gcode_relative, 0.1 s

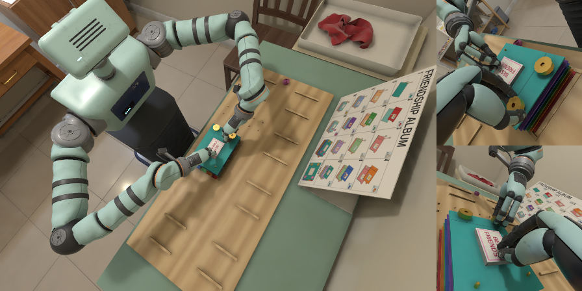R 511 -24 866, 0 48 -88, 62 69 38, 0, tips 12 36 104, 19 42 105, 3 41 105. L 545 79 862, 1 1 -100, 25 97 1, 20, tips 14 -23 104, 17 -55 105, 4 -55 105. Base. Camera 739 -164 1551, -29 24 -93, 84 53 -13

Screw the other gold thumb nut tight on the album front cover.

T2 G91 G1 X0.4 Y-0.2 Z0.0 A0.1 B0.1 C-4.5 S19.4
T2 M100 (thumb) 0.5 3.5 1.0
T2 M100 (index) 0.0 -3.1 1.0
T2 M100 (middle) 0.0 -1.5 0.5
